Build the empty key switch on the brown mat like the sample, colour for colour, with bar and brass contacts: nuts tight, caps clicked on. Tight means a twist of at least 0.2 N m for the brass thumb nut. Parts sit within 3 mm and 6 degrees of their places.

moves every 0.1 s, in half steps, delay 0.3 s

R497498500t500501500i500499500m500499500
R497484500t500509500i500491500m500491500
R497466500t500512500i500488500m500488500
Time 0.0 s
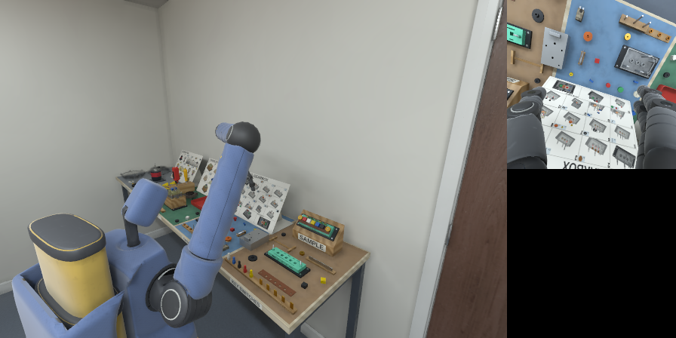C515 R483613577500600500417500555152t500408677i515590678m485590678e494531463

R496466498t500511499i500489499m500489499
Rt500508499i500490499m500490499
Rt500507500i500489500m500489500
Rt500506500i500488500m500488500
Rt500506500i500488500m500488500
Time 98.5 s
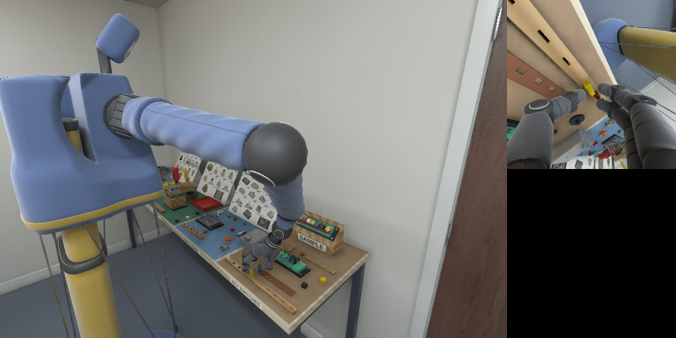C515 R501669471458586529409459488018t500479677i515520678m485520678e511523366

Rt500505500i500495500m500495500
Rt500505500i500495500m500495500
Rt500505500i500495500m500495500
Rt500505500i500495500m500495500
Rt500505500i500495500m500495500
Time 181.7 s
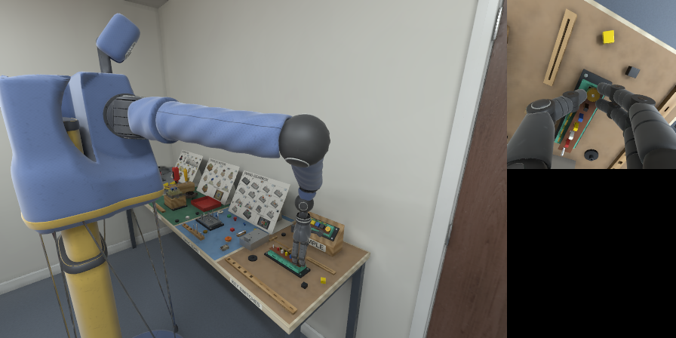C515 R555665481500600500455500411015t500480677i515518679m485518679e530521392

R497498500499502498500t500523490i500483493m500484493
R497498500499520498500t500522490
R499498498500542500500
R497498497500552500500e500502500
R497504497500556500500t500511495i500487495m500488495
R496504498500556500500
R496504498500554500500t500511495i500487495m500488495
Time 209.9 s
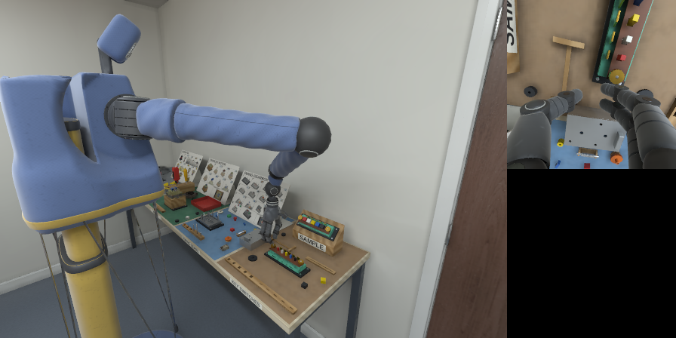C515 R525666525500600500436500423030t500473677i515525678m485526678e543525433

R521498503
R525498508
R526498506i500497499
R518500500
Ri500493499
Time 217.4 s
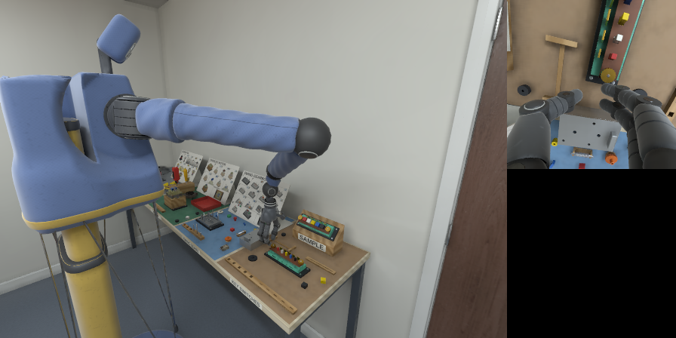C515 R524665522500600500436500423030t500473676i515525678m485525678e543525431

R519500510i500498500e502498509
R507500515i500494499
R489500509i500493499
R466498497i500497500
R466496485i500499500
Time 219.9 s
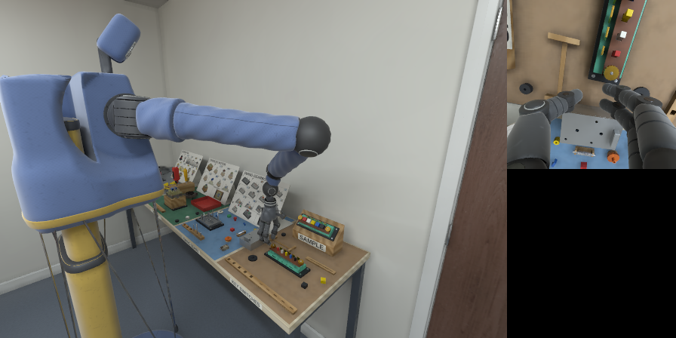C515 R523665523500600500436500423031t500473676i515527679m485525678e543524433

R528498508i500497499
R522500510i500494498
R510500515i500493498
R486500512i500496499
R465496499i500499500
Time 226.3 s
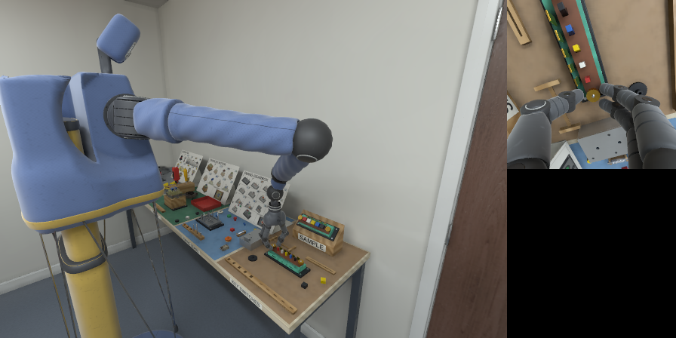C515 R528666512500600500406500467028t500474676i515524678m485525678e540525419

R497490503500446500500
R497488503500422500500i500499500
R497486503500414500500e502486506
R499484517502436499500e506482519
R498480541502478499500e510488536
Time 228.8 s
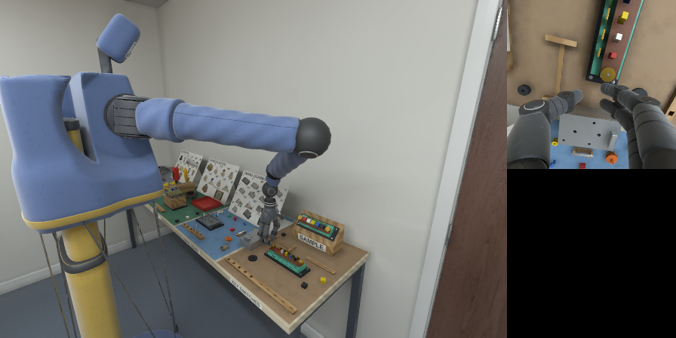C515 R523665522500600500436500423029t500473676i515525678m485526678e543525431

R524500503e501496504
R516500497i500496499e501492502
Ri500494499e499500496
Ri500493499
Ri500492498
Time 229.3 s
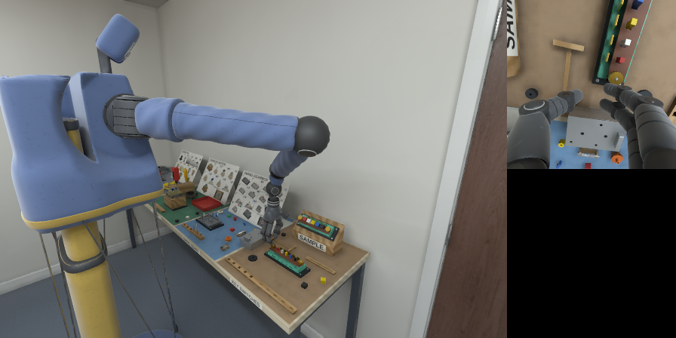C515 R527665525499600500435499424032t500473676i515530679m485526678e543524432

R506496498i500492498
R504486507i500492498
R497476500499490498500
R491474471500486500500i500501501
R491486447500484500500i500503501
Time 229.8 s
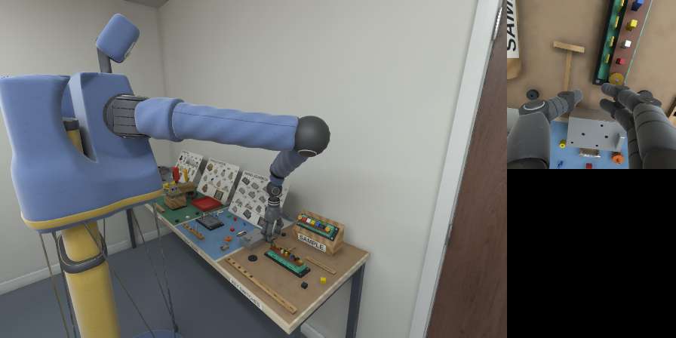C515 R528665524500600500434500425029t500473676i515524677m485526678e543524432

R494504437502484499500i500504501
R495514451500488500500e489502459
R499518477500496500500e495504485
R499514498500502500500
R498506501499506498500
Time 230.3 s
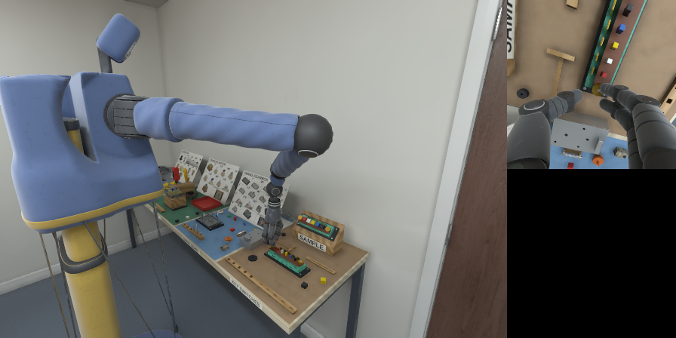C515 R527663513500600500444500417029t500473676i515525678m485526678e541522422

hold
R497496500500502500500
hold
hold
hold
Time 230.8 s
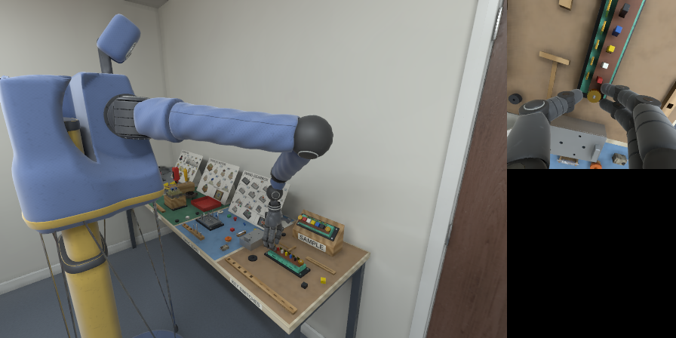C515 R528666512500600500443500418030t500473676i515525678m485526678e541523421

Rt500504501i500495500m500494500
hold
Rt500504500i500495500m500494500
Rt500505500i500495500m500494500
Rt500506500i500495500m500499500
Ri500495500m500500499
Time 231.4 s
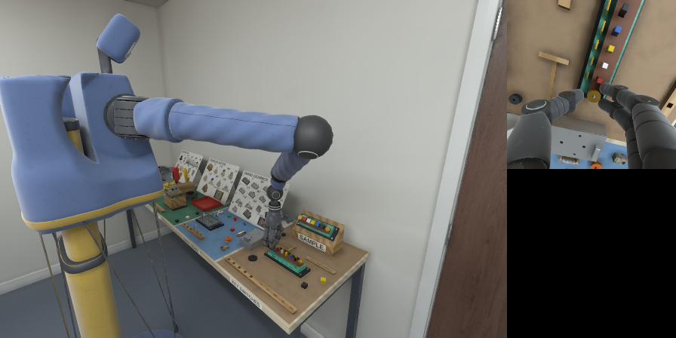C515 R528666512500600500443500418024t500476677i515522678m485522679e541523421

Rt500505500i500499500
Rt500507497i500494498m500490497
Rt500513494i500488495m500485495
Rt500514493i500486494m500484495
R497496500500512500500t500514494i500487495m500485495
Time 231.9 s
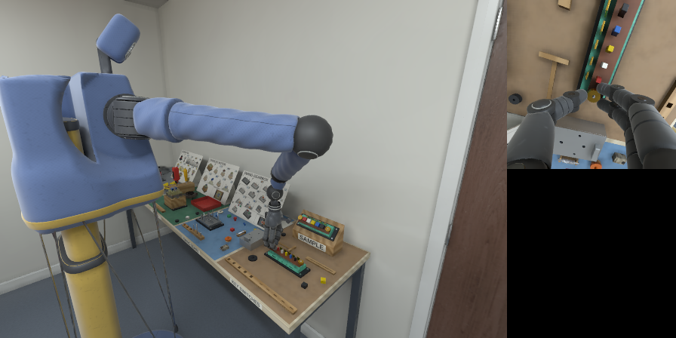C515 R528665512500600500443500418015t500482677i515519679m485521678e541523421

R497496500500534500500
R497498500500550500500
R497498500500554500500
R496498498500554500500t500516493i500487495m500485495e497506497
R496498501500556500500t500518492i500488495m500482494
R494498502500542500500t500520490i500489495m500480492
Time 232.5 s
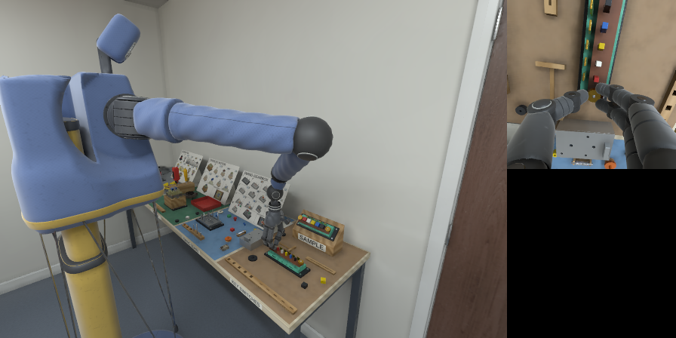C515 R528665512500600500426500433011t500483676i515516678m485518678e540524420

R494500502500520500500t500519491i500490496
Rt500515494i500492497m500481493
Rt500510496i500495498m500484494
Rt500506498i500498499m500487495
Rt500503499i500499500m500493498
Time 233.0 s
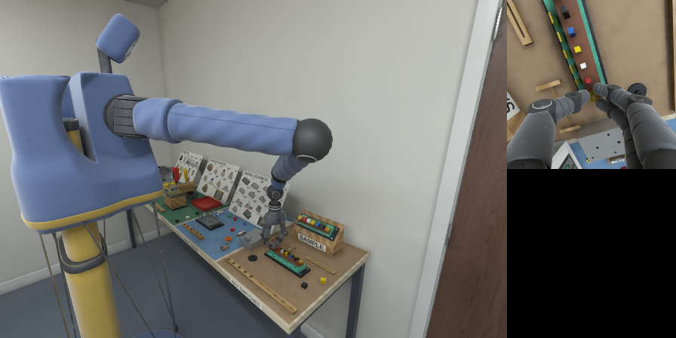C515 R528665511500600500406500467006t500486674i515512676m485519679e540525418

Rt500501500i500499500m500499500
Rt500500499i500502500m500501500
Rt500499499i500503500m500502499
R495502504500500500500t500497499i500505500m500503499
Rt500492501i500511501m500506500
Rt500489502i500514502m500506500
Rt500492502i500515503m500503500
Ri500508501
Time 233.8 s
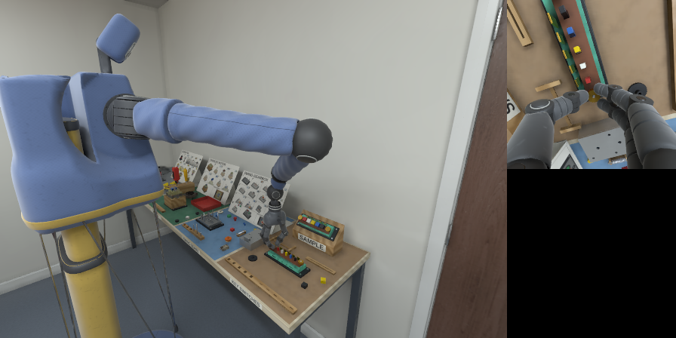C515 R528665512500600500405500467012t500483674i515513676m485522678e540525419

Ri500501501m500499500
R496496498500480500500i500498500
R497490500500446500500i500497500e501490504
R497488503500422500500e503486503
R495486504500414500500e502486506
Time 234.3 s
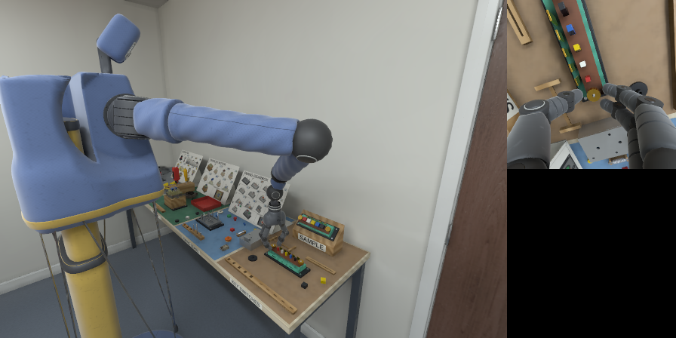C515 R528665512500600500406500467031t500473676i515528678m485527678e540525419

R497484515500436500500
R498480541500478500500
R498486559500508500500
R498500565500516500500
R487514546500514500500
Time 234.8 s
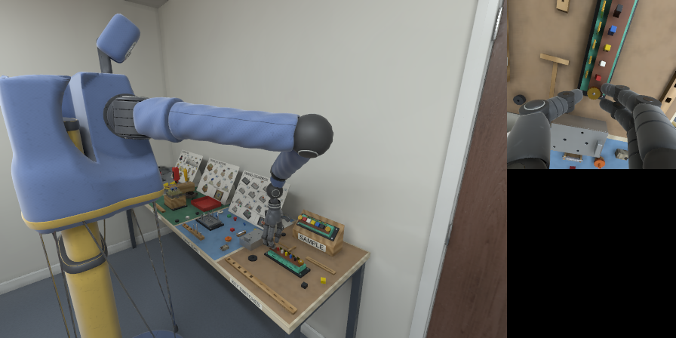C515 R527663513500600500442500418030t500473676i515526678m485526678e541522421

R469520513
R469516485
R487504472e495502475
R506498479e496496480
R519496497e499496496
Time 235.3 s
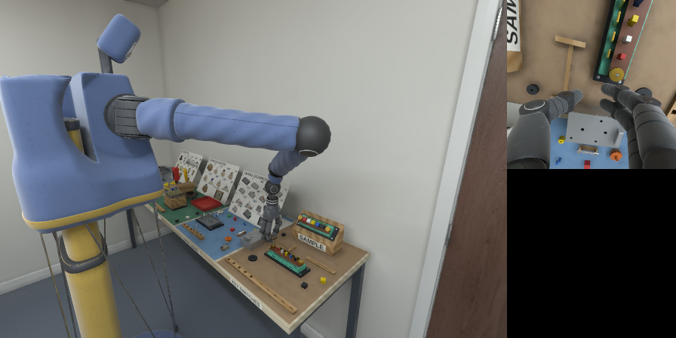C515 R525665526499600500436499423030t500473676i515526678m485526678e543525433

R522498507
R528498508
R519500510
R507502515i500493499
R489502512i500490498
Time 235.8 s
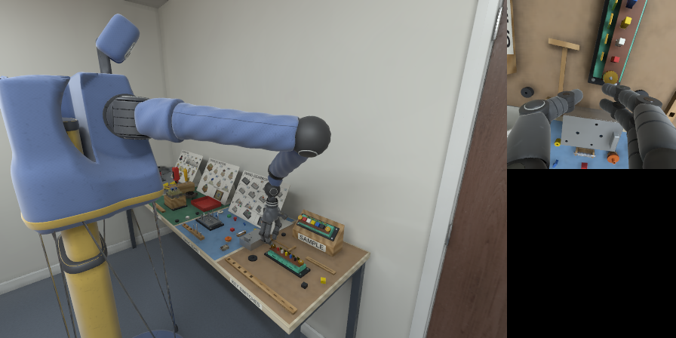C515 R526665523499600500435500424031t500473676i515528679m485526678e543524431

R467498499i500495499
R466494485i500499500
R485494476i500501500
R506496479
R519498494i500501500
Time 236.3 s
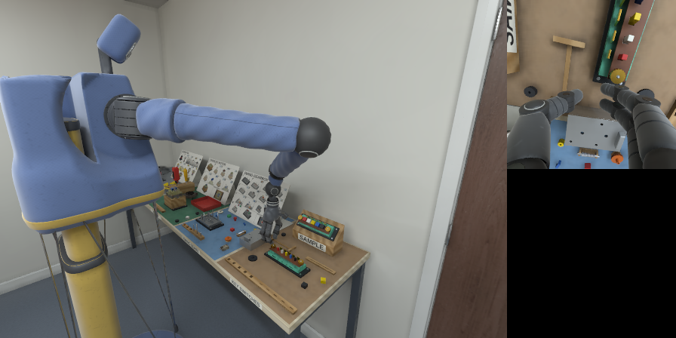C515 R525666525499600500435500424029t500473676i515524678m485526678e543525433

R524498506i500501500
R528500508
R524502503
R516502497i500496500
Ri500493499
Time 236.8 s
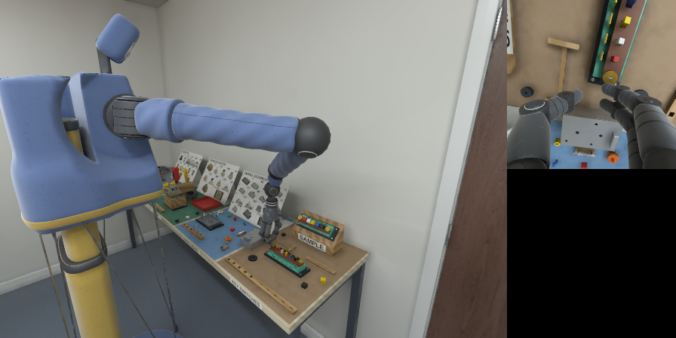C515 R525665523499600500435500424031t500473676i515528678m485526678e543525431

Ri500491499
Ri500490498
R509496498i500489498
R504486507i500488498e503486513
R500478497500490497500i500487497e500486500
R498476470500484497500i500492498e494484466
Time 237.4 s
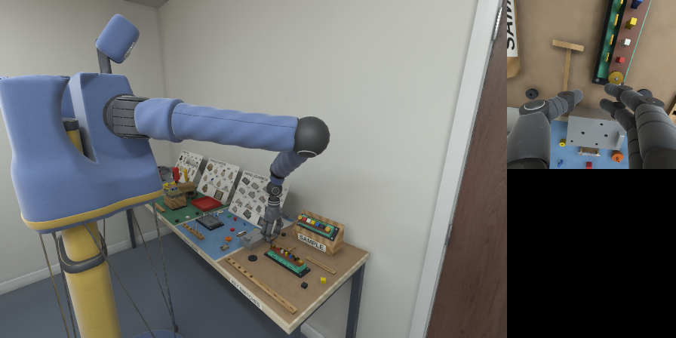C515 R527665525498600500434499425033t500473676i515531679m485526678e543525431

R493486446499482498500i500502500
R492502438499484498500i500505501
R494514453500488500500i500505501
R499518480500496500500
R500514497500502500500
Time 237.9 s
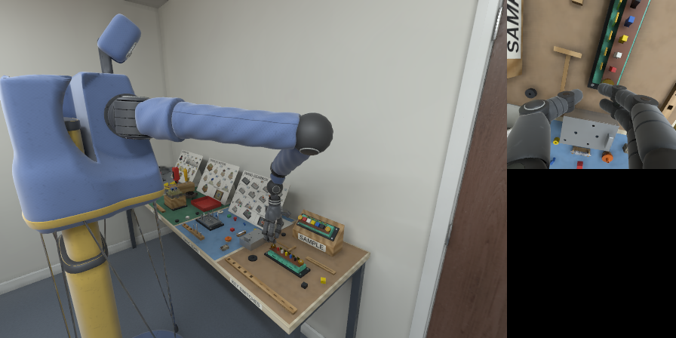C515 R528662518500600500441500419027t500473676i515520677m485526678e542521426

R498506501500504500500
R497498500500504500500
hold
hold
hold
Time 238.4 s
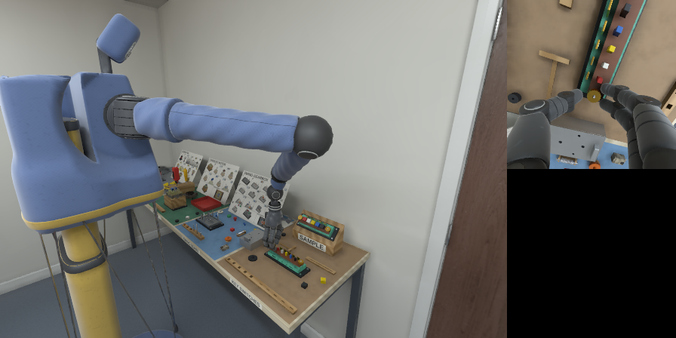C515 R528666512500600500444500417030t500473676i515525678m485526678e541523421

hold
Rt500504500i500496500m500494499
hold
Rt500504500i500496500
Rt500504500i500496500m500496500
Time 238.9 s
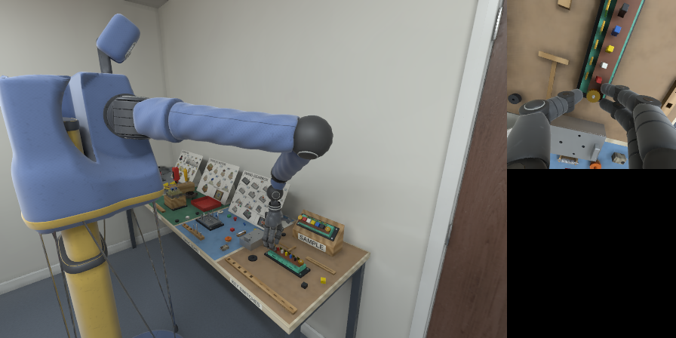C515 R528665512500600500443500418029t500473676i515525678m485526678e541523420

Rt500504500i500496500m500496500
Rt500504500i500496500m500501500
Rt500504500i500496500
Rt500499500i500499500
Rt500506498i500495498m500493498
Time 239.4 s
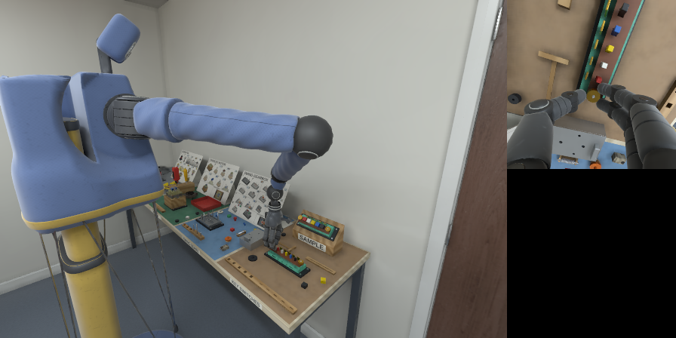C515 R527665512500600500443500418017t500480676i515519678m485520678e541523420

Rt500513495i500490496m500487497
Rt500515494i500488495m500487496
Ri500489496m500488496
R497498500500514500500m500488496
R497498500500536500500
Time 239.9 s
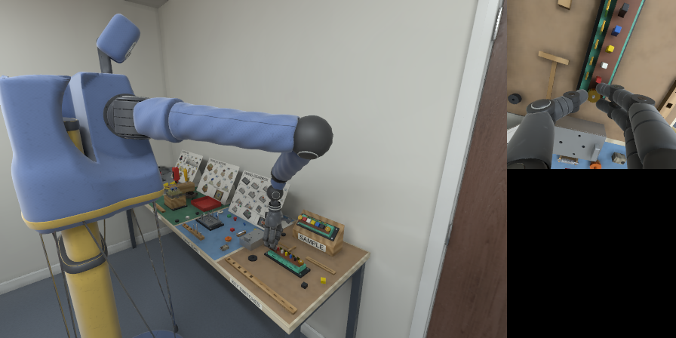C515 R528665512500600500443500418012t500483676i515516677m485519678e541523420

R497498500499550498500m500487496
R497498500499554498500t500515493i500489496m500485495e499508498
R496498501500554500500t500518492i500488496m500484494
R496498501500556500500t500519491i500487495m500482493
R494500502500544500500t500517493i500489496
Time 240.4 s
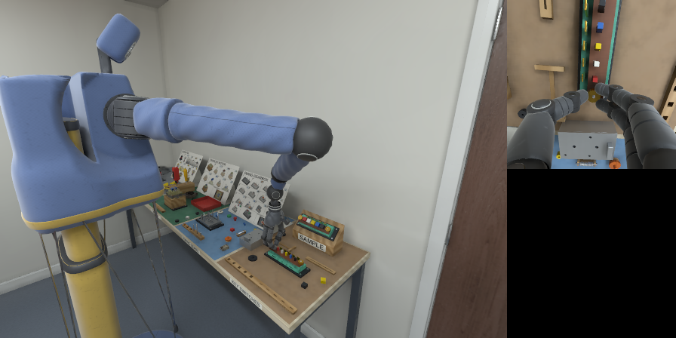C515 R528665512500600500423500437011t500483676i515515677m485519678e540524420

R494504502500520500500t500509497m500485495
Rt500509497m500486495
hold
Rt500510496i500490495m500485495
Rt500507497i500492496m500487496
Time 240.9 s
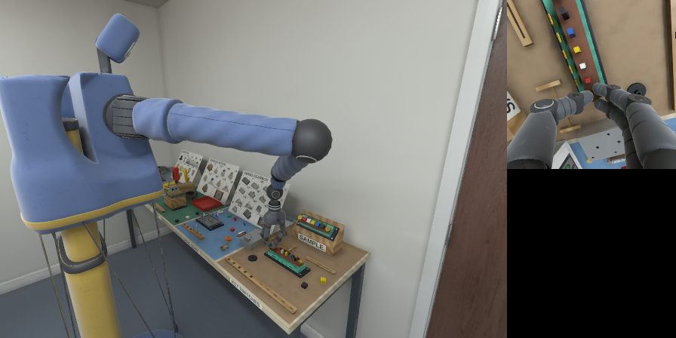C515 R528664511500600500406500467000t500491672i515511677m485516677e540525418

Rt500497501i500501499m500496498
Rt500486504i500511501m500506500
Rt500482505i500514502m500509501
Rt500479505i500515502m500510501
Rt500477506i500508501
Rt500491502i500503500m500502500
Rt500501500
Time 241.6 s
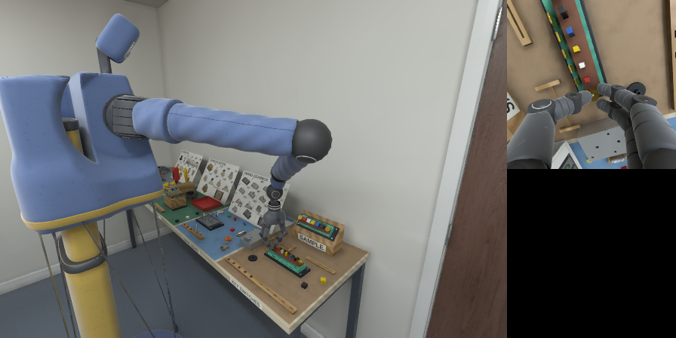C515 R527665512500600500406500467015t500483674i515521678m485522678e540525418

R496494501500486500500i500499500e502492499
R496494501500460500500t500504499
R497496503498442501500
R498500501497436505500e506492519
R500500503494442508500
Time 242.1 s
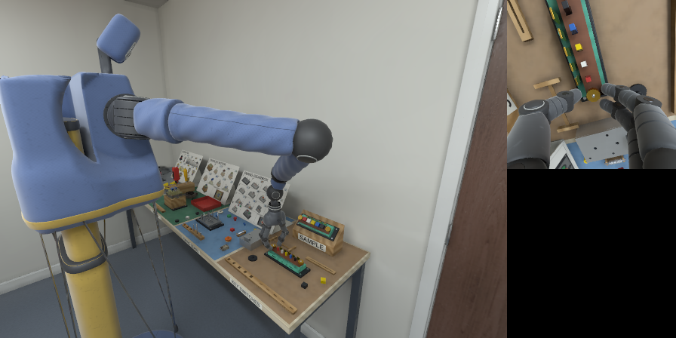C515 R528665512500600500409500459032t500472677i515526678m485526678e540525419

R498500504491452508500
R497500503492468507500
hold
hold
R497496500499502498500
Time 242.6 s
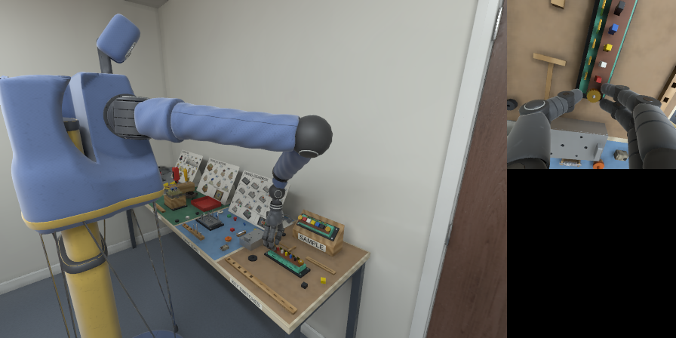C515 R528666513495600494442492419030t500473677i515526678m485526678e542523426

hold
hold
hold
Rt500505500i500495500m500495500
hold
